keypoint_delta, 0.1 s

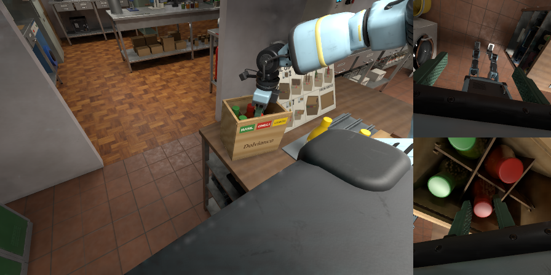R 190 402 526, 1 100 1, 47 -1 88, 36. L -313 54 177, 0 100 0, 84 0 54, 110. Base. Head -33 44. Camera 1437, 0 70 72, 100 0 0

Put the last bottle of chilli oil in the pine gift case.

R500500500497500494503500506 L500500500 E501499
